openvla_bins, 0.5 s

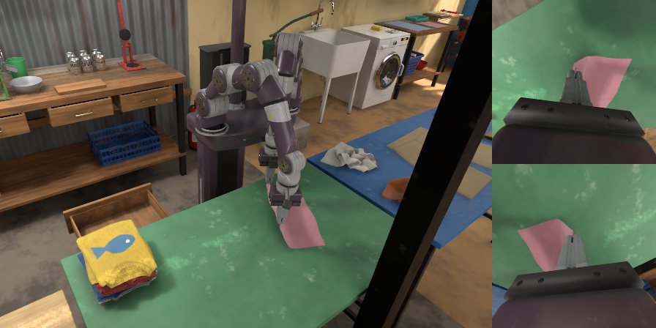R 116 181 1171, -9 84 54, -99 -2 -13, 2. L 89 58 1366, -9 84 53, 99 2 13, 2. Base. Camera 1709, 6 -84 -55

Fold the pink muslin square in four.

173 130 134 127 119 144 0 171 129 133 127 119 143 0 128 128 128
